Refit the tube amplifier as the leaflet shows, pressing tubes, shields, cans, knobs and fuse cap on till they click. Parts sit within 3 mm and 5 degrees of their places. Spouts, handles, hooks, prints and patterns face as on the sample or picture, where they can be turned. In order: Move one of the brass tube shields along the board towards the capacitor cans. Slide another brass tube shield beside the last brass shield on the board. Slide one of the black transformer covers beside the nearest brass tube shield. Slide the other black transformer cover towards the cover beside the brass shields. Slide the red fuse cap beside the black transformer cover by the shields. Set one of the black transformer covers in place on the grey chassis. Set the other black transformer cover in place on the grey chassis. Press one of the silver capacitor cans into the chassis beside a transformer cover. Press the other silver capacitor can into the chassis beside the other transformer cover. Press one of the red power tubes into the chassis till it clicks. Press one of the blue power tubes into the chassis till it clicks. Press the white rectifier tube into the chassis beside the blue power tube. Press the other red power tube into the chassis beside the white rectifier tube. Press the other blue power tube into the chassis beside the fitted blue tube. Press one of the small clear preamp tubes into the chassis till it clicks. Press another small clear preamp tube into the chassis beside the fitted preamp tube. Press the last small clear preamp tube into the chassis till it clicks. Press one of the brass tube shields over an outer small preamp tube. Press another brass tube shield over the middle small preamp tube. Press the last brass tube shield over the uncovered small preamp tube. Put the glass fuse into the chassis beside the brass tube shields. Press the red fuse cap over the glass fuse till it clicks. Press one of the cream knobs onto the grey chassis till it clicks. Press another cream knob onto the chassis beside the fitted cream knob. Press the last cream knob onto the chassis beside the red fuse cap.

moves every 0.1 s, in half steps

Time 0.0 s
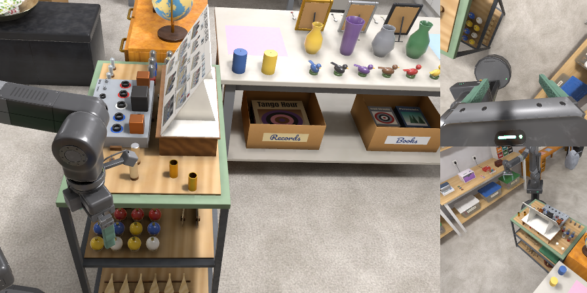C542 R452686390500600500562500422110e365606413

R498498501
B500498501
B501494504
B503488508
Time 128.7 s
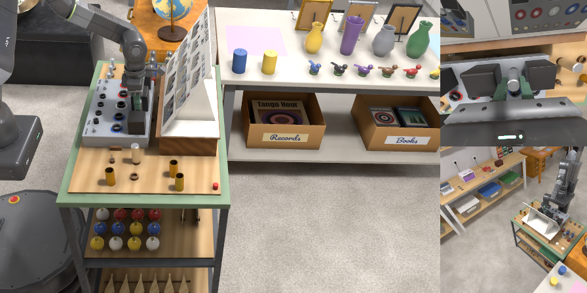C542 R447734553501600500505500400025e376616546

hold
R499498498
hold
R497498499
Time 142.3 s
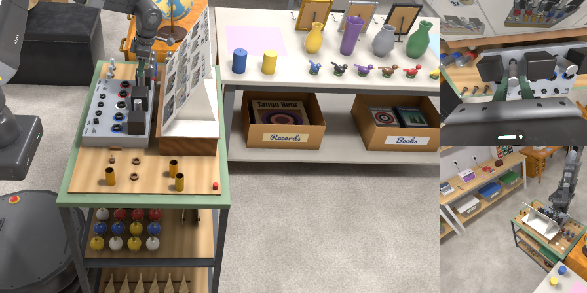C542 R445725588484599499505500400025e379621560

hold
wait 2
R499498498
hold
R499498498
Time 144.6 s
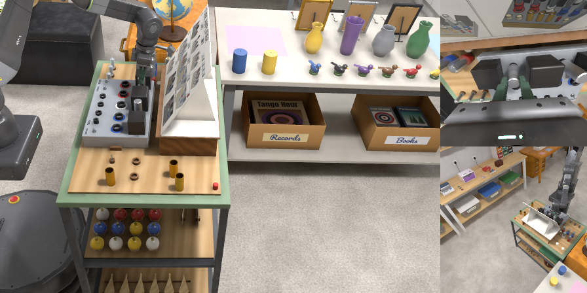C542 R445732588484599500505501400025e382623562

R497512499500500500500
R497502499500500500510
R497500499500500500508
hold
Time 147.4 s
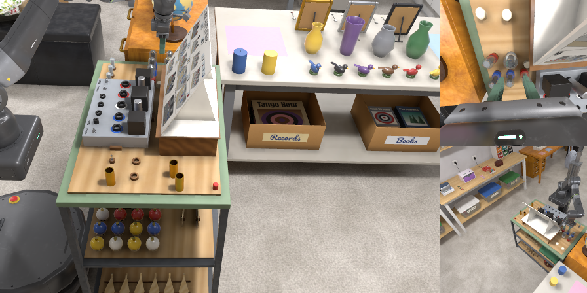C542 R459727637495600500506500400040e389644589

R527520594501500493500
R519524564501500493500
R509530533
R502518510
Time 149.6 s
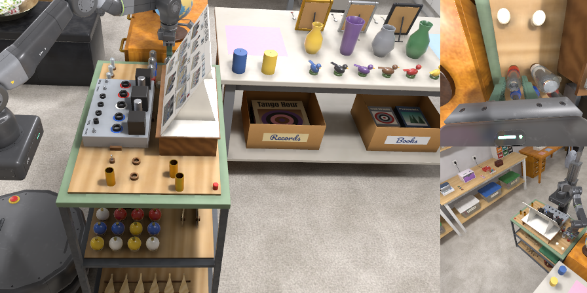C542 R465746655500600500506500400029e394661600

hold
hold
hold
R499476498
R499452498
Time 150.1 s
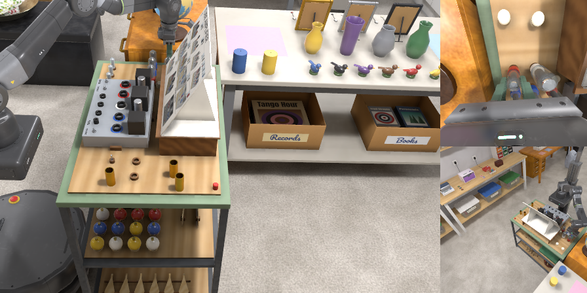C542 R465743655500600500506500400029e393661600

R496422497
R496404495
R488394484
R475402466
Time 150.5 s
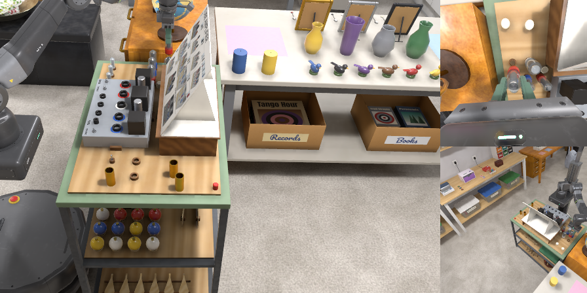C542 R463724653500600500506500400029e391654597

R456426441
R442452421
R435470409
R432476408
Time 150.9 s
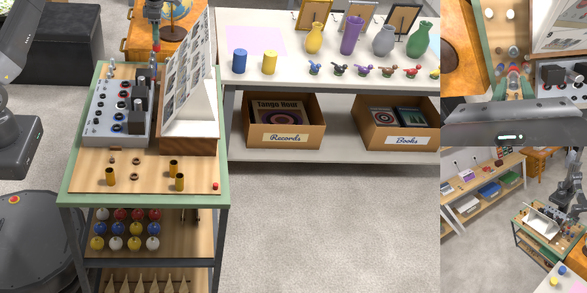C542 R453715639500600501505501400029e381634584

R432478408
R432478408
R432478408
R433480410
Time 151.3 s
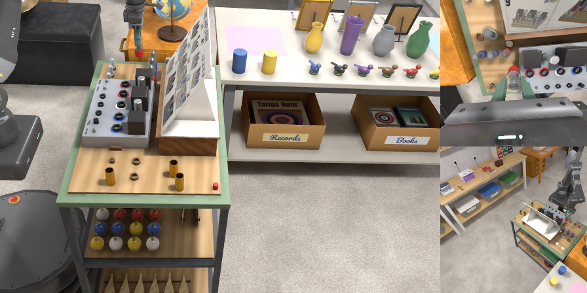C542 R437710617500600501506501400029e368619569

R435494411
R441516417
R458552445
R478580473
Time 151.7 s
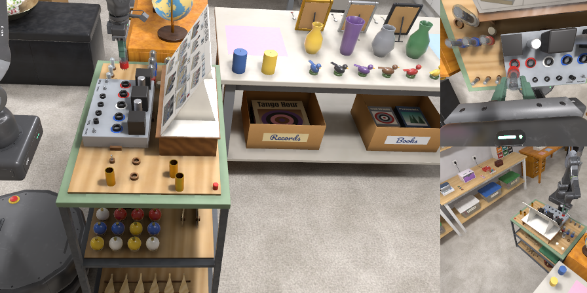C542 R427717603500600500506500400029e359612558

R494576492
R498554496
R499526498
hold
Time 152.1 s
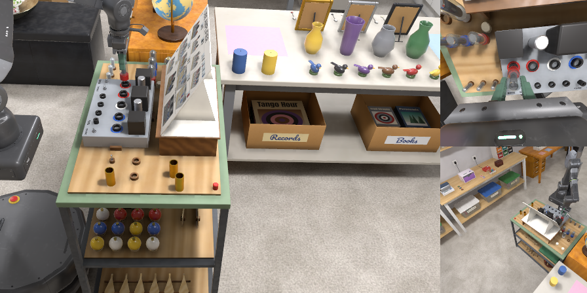C542 R427727603500600500506500400029e363614562

hold
hold
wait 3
R499506498
R499514498
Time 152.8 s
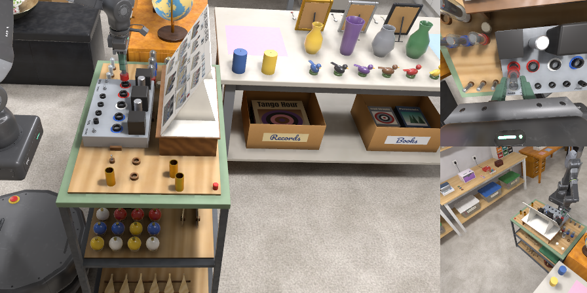C542 R427728603500600500506500400029e363614562

R499520498
R498520496
R498520496
R499520498
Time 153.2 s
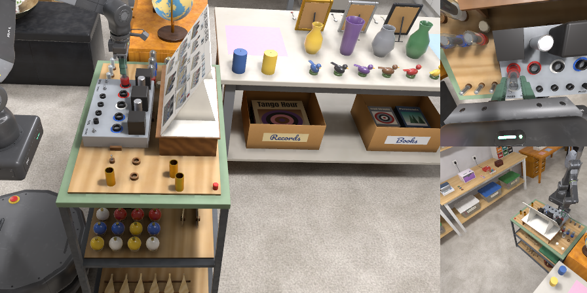C542 R427732603500600500506500400029e365616564

R499520498
R497526499
R497528499
hold
hold
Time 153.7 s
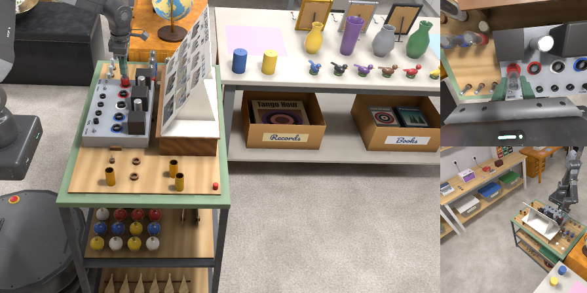C542 R427732603500600500506500400029e365616564

R497514499
R497502499500500500510
R497500499500500500508
hold
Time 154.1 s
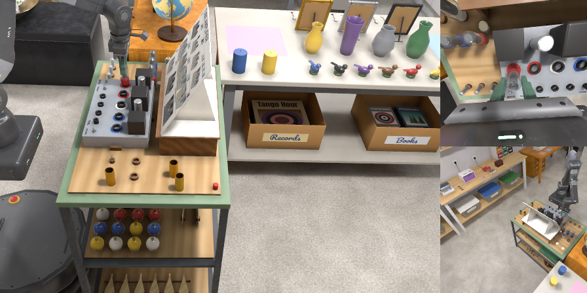C542 R427732603500600500506500400039e365616564

hold
hold
hold
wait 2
R499476498
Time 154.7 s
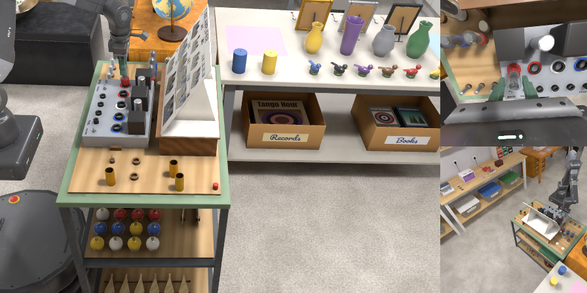C542 R427732603500600500506500400037e365616564

R499452498
R499424498
R503412505
R515426535
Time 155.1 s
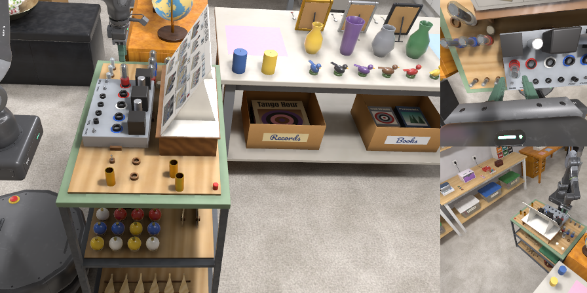C542 R427716604501600500505500400037e360613559

R526460569500500500503
R537500591
R538526595
R539538596
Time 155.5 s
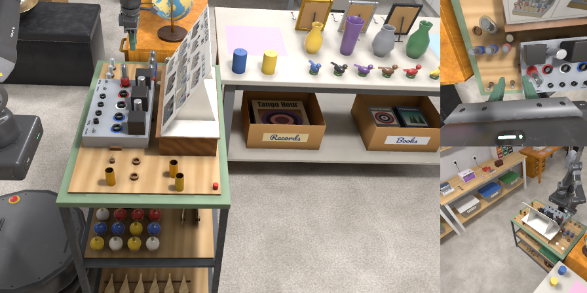C542 R435717623500600500506500400040e366619570

R537538596
R537538596
R537538596
R537540591
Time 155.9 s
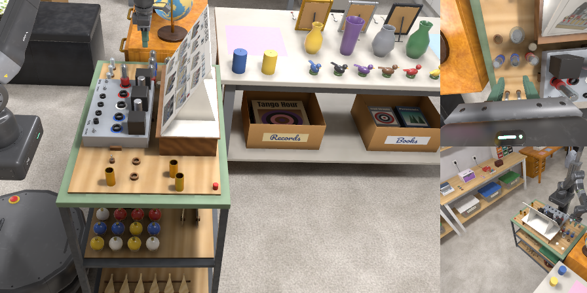C542 R443725644500600500506500400040e376632586

R532542580
R520542552
R509538523
R502522504
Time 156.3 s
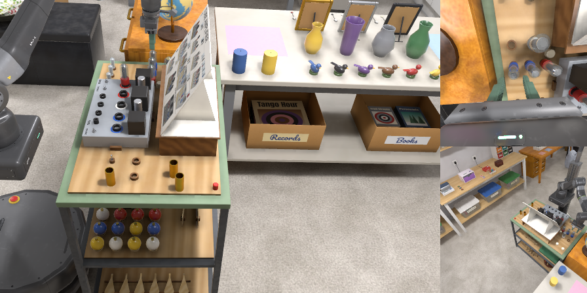C542 R447734654500600500505500400040e381644595

hold
hold
hold
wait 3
R497512499
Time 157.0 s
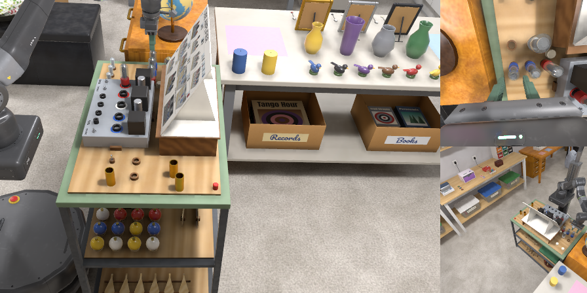C542 R447734654500600500506500400040e381644596

R497526499
R497538499
R496540497
R496536497
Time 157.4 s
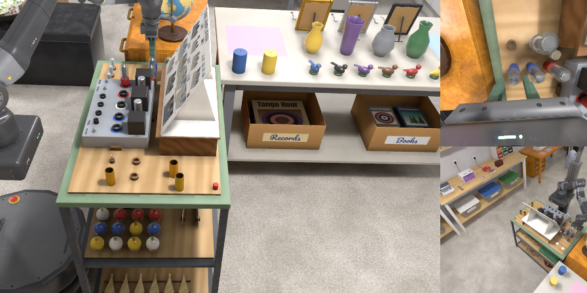C542 R447742654500600500506500400040e383647597

R499528498
R499516498
hold
hold
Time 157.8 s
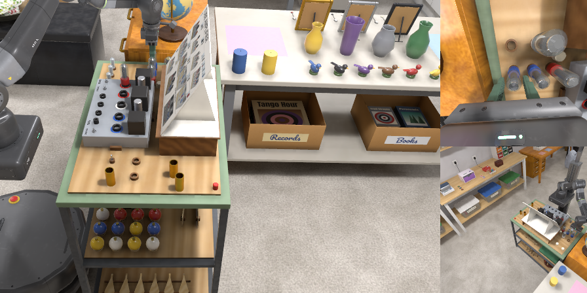C542 R447746654500600500506500400040e383648598

R497498499500500500476
hold
hold
hold
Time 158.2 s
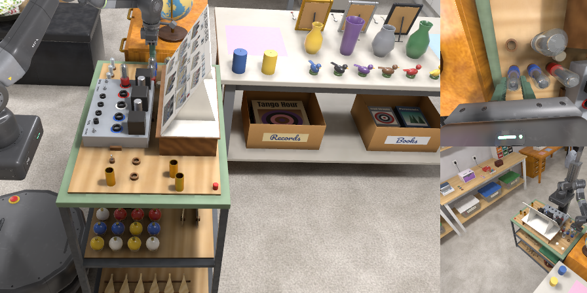C542 R447746654500600500506500400029e383648598

hold
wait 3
R499476498
R499450498
R498420496
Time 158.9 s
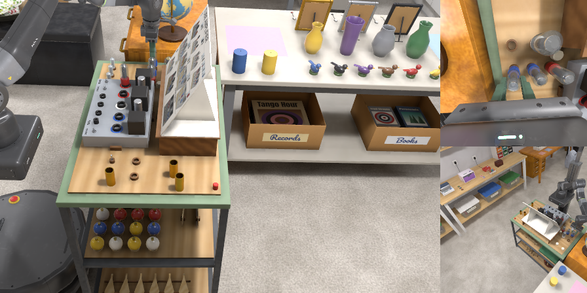C542 R447741654500600500506500400029e382647597

R497402493
R494396474
R490404452
R484432421
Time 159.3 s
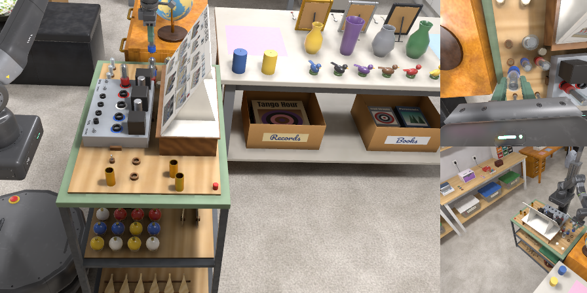C542 R446721649500600500506500400029e378637590

R480460399
R478478389
R479482386
R479484386
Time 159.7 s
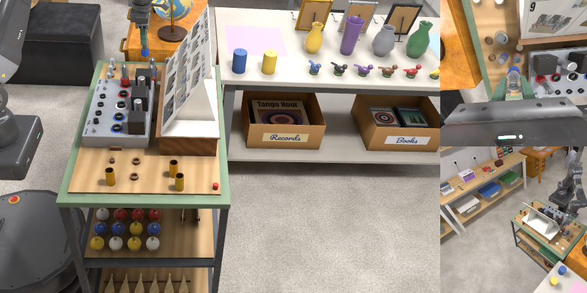C542 R442715627500600501506501400029e372624575

R479482386
R477482387
R477482387
R479484386
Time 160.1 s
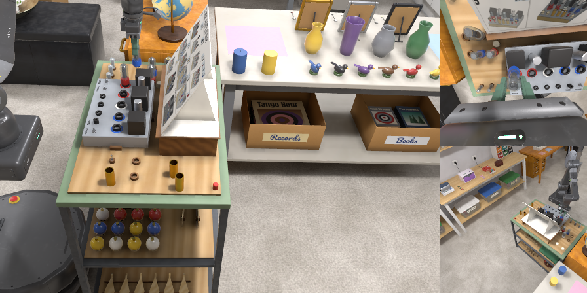C542 R439712606500600501506501400029e365614560

R480482388
R480482388
R477482387
R477484387
